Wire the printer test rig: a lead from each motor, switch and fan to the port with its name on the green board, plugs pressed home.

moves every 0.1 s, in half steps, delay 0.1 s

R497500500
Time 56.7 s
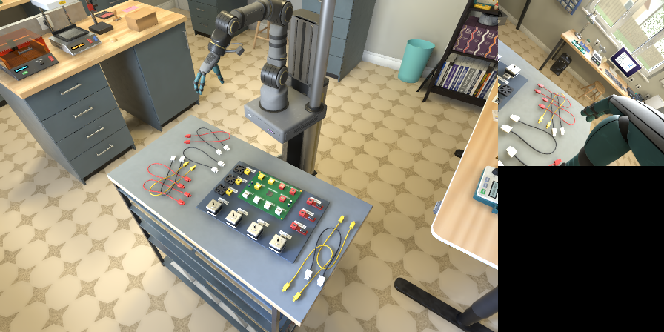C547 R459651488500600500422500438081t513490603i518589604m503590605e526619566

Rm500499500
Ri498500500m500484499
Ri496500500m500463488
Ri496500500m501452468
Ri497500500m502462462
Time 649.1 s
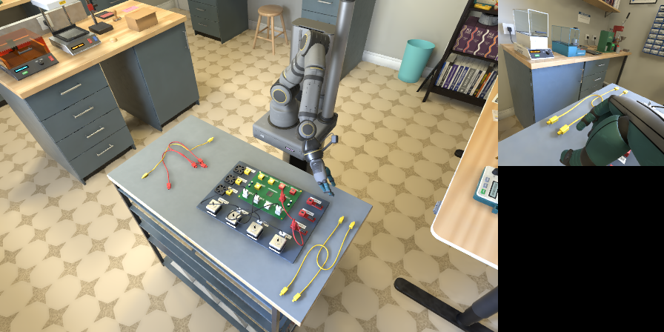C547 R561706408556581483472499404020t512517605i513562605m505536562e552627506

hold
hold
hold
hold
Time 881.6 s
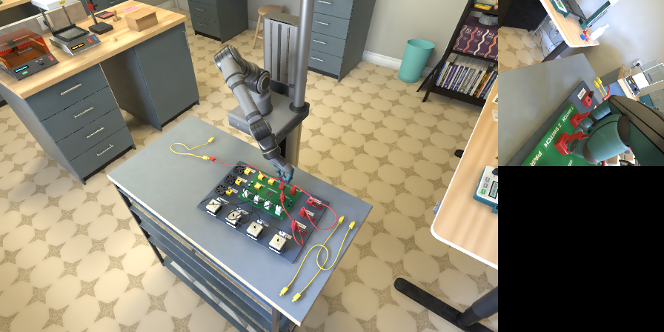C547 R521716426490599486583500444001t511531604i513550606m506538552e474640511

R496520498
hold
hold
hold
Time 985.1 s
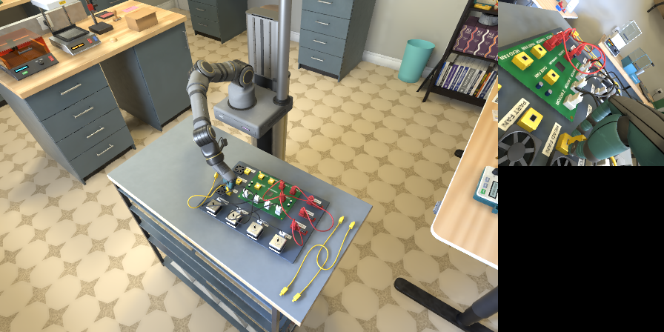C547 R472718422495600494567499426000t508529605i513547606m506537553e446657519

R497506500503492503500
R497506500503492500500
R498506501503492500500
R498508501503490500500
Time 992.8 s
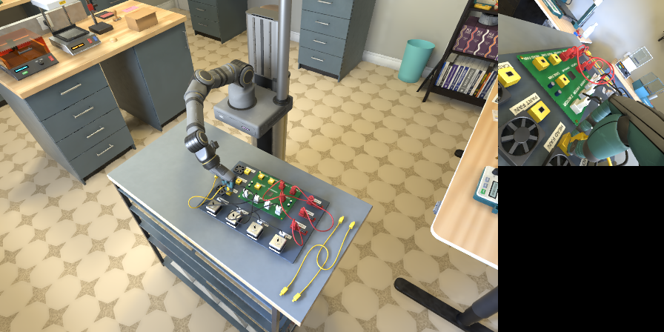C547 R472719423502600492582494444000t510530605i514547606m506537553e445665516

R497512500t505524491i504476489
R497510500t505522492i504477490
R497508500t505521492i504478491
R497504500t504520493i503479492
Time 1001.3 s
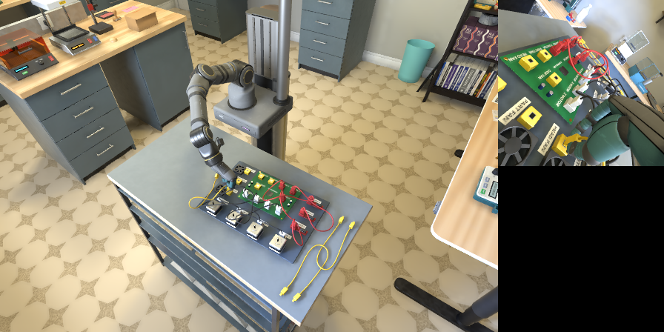C547 R472716422495600495575500433001t511529604i515547606m505538553e447659517

hold
R496506501500504500500t503512497i500487495
R496504501500508500500
R496502501500512500500t503511497i501488496
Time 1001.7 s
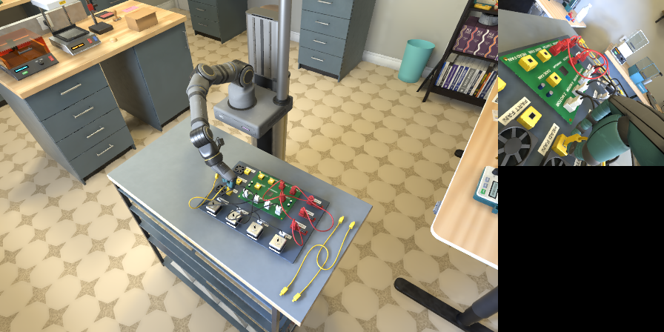C547 R472716422496600495574500433001t511528604i514547606m505538553e447659517

R496502501500514500500t503511497i502489496
R496502501502516499500
R496502501500516500500
R497504500500512500500
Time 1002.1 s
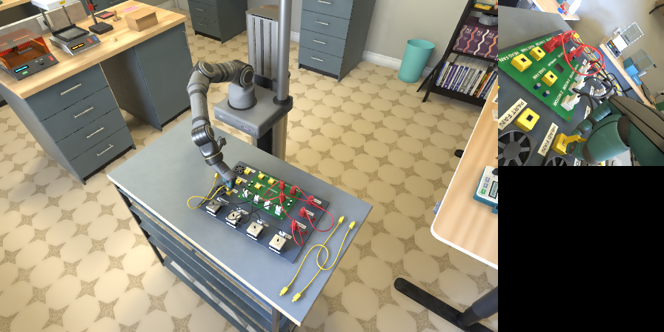C547 R471716422495600496567500426002t511528605i514547606m505538553e447656518

hold
R498506501
hold
Rt503510497
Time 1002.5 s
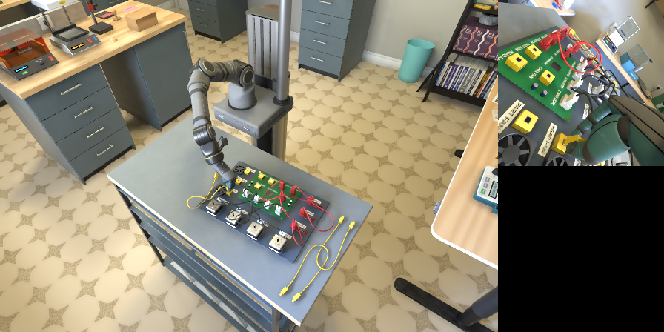C547 R471716422495600495565500424002t511528605i514547606m505538553e447656519

hold
hold
hold
hold
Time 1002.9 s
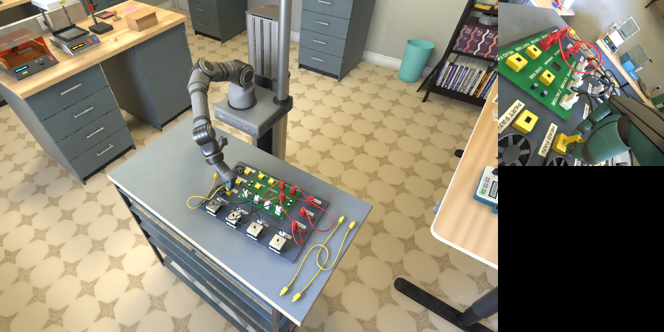C547 R471716422495600495565500424002t511528605i514547606m505538553e447656519

hold
hold
hold
hold
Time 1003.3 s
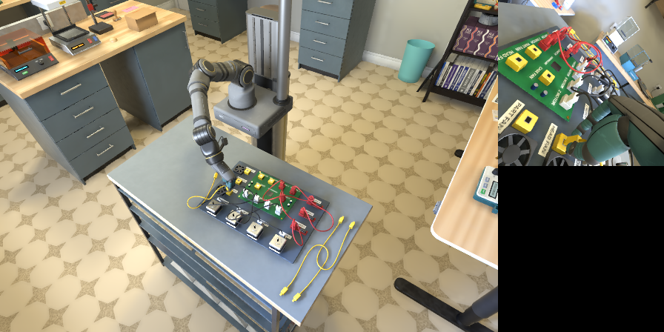C547 R471716422495600495565500424002t511528605i514547606m505538553e447656519

hold
hold
hold
hold
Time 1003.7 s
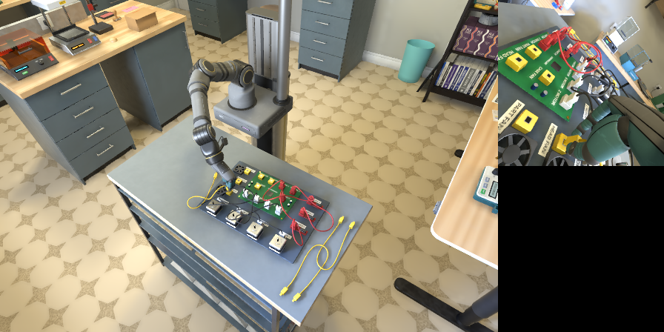C547 R471716422495600495565500424002t511528605i514547606m505538553e447656519

R498506501t503512497i502487496
Rt503513496i502487495
R500508500
hold
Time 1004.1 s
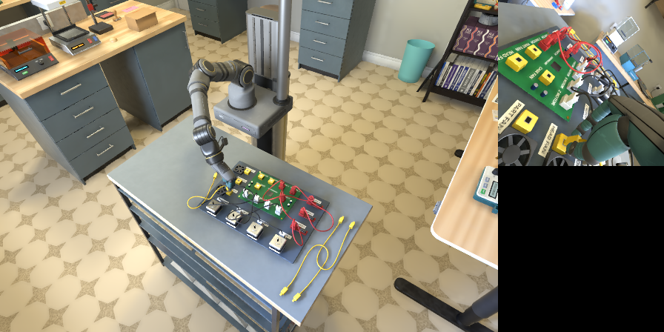C547 R471716422495600495565500424002t511528605i513547606m505538553e447656519

R498510501
R500510503
R500512503
R498512501
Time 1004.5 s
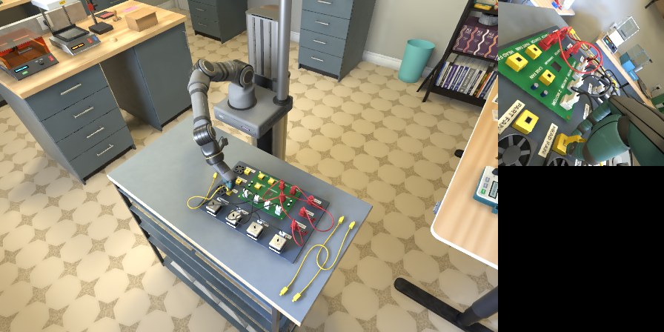C547 R472717422495600495565499424002t511528605i513546606m505538553e447656519

hold
R498512501
hold
hold
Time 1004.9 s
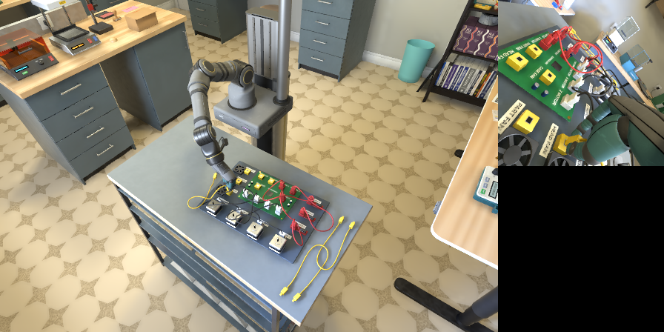C547 R472717422495600495565499424002t511528605i513546606m505538553e447656519

hold
R497508500503498500500t504516495i503485494
R497508500503496500500t504523491i504478489
R500510500503494503500t505526489i505475487
R500510500503494503500
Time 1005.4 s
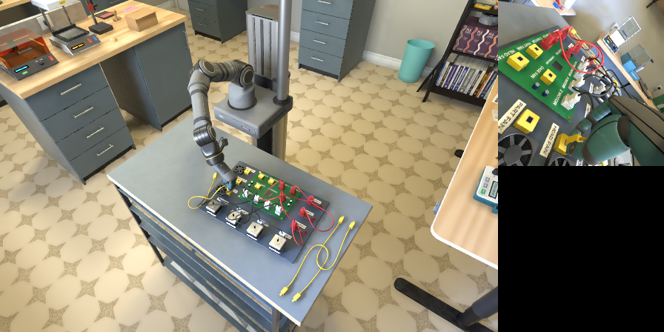C547 R472717422495600496565500424001t511529604i516546606m505538553e447656518

R498510501
hold
R496512501
hold
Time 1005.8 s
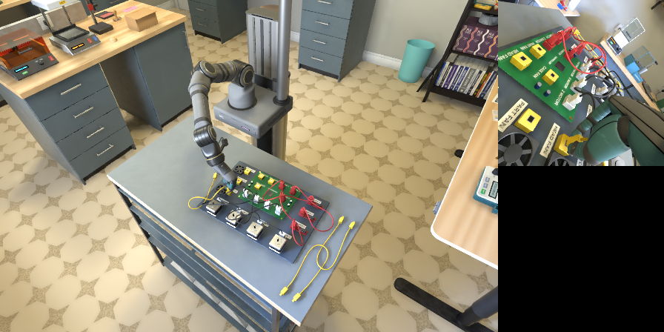C547 R472717422494600496567502426000t509529604i514546606m505538553e448657518

R496514501
hold
R496516501
hold
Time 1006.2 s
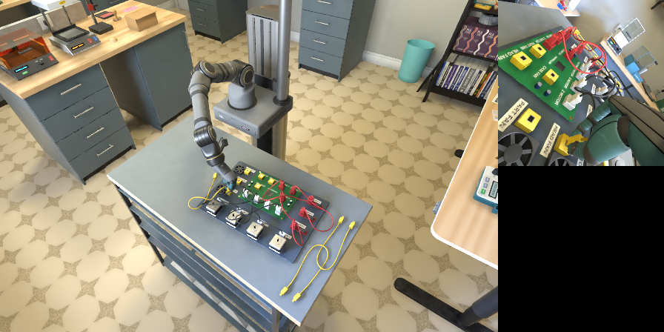C547 R472718422494600496567502426000t509529604i514546606m505538553e448657518

hold
hold
hold
R497514503502490499500t506523491i505476489
R497514503500480497500t506522491i504477489
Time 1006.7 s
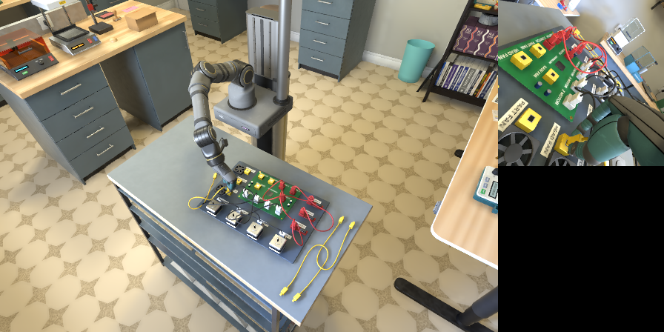C547 R472718422494600496568501427000t509529604i514546606m505538553e448657517

R497514503500472497500t506521492i504478490
R497514503499472498500
R497514503500474500500
R497514503500480500500i503478490
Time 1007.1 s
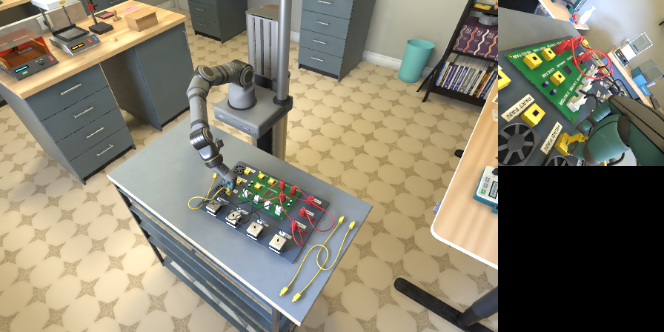C547 R472718422495600495578500437000t510529604i514547606m505538553e447661516

R498514501502494499500
R498516501502506499500t504520493i503478490
R498516501503502500500
R498514501501492502500
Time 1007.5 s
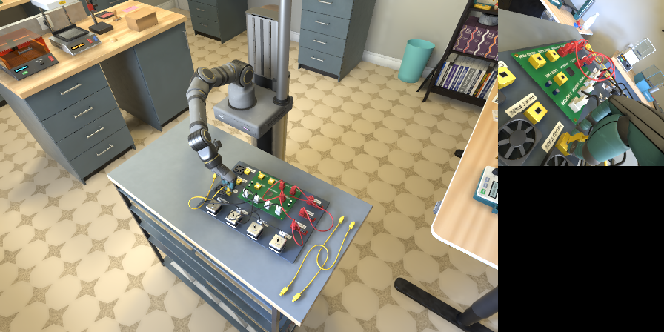C547 R472718422496600494579500439000t510529604i515547606m505538553e447662516

R498514501501492502500i503479490
R498514501500500500500
hold
hold
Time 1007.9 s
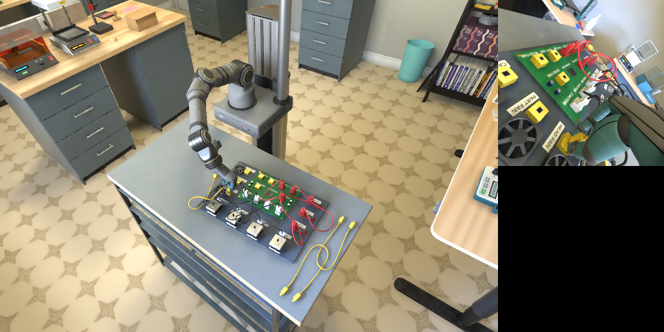C547 R472719422496600494580500440001t509529604i513547606m505538553e447663515

hold
R497510500
R497506500t505518494i504481492
R497504500t505517494
R498500501i503482493
Rt504517494
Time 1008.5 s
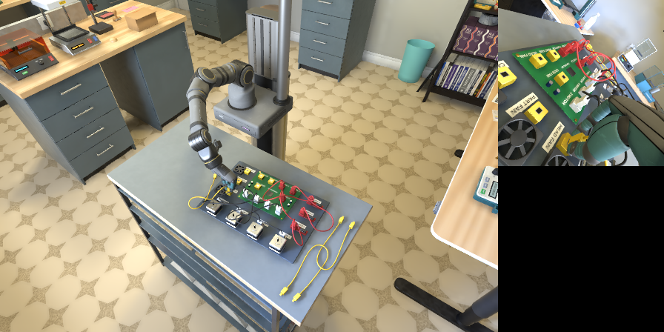C547 R472719422496600495580500440001t510529605i513547606m505538553e447662515

Ri503483493
Rt504516495
hold
hold
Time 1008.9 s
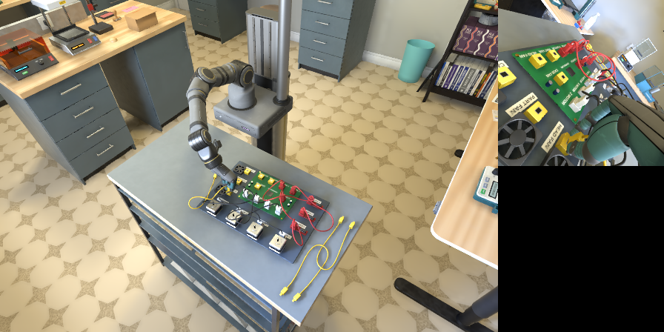C547 R472718422496600495580500440001t511529605i516547606m505538553e447662516

hold
R498498501500500500500
hold
hold
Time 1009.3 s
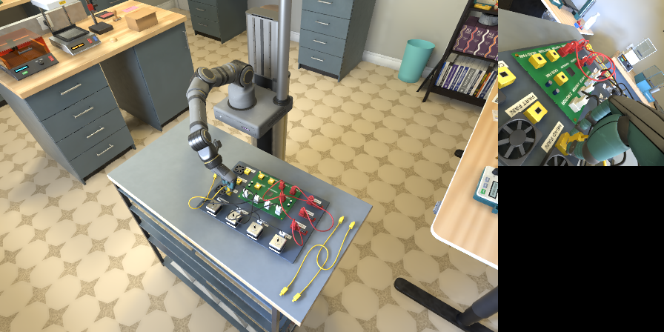C547 R472718422496600495580500440001t511529605i516547606m505538553e447662516

hold
hold
hold
hold
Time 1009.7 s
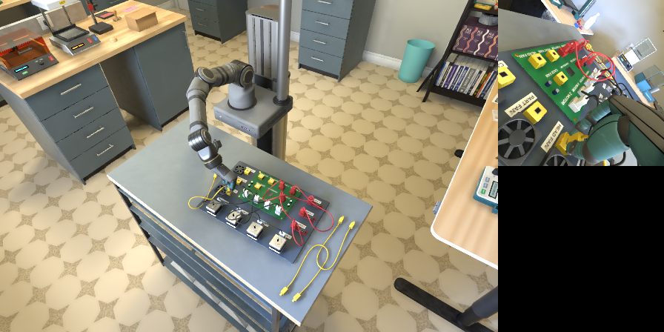C547 R472718422496600495580500440001t511529605i516547606m505538553e447662516

hold
hold
Rt503515495i500484493
Rt502508497i499491496m500499503
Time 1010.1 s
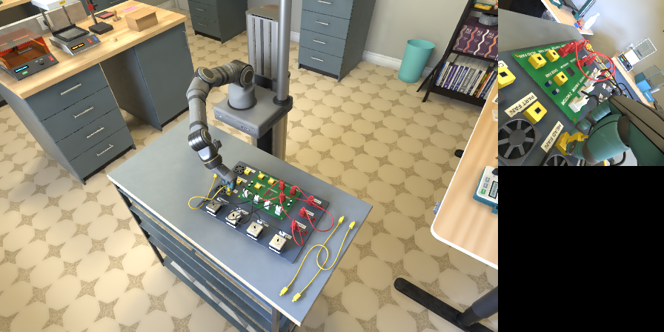C547 R472718422496600495580500440001t511529605i516547606m505538553e447662516

Rt502498499i498503499m500498506
Rt502494500i498509499m500499506
R498498501t501493500i498510499m500500506
Rt501494500i498510499m500500505
